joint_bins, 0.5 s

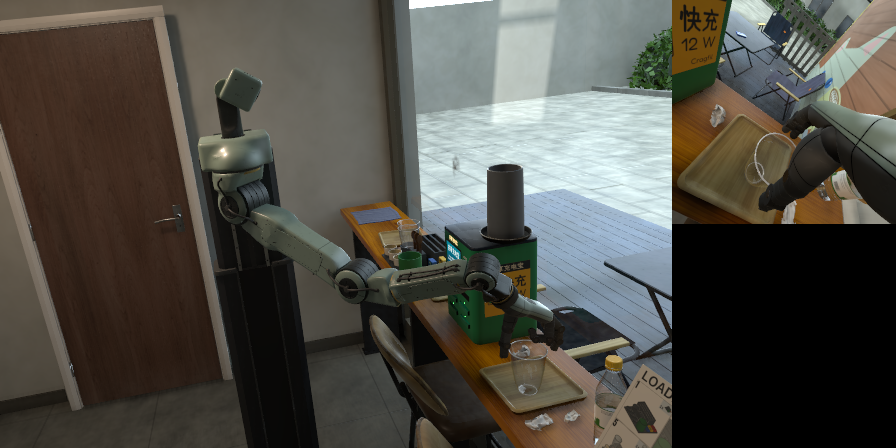R joints -46 56 53 25 -81 -41, 543 624 133, 0 0 -100, 1 100 0, 106, tips 19 -7 149, 30 119 150, 8 119 150, -14 49 79. Torso joints 672. Base. Camera 1634 1 881, -94 16 -31, 20 97 -11

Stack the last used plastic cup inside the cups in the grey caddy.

128 126 127 128 131 127 236 128 128 128 128 128 128 128 128 128 128 128 128 128 128 128 128
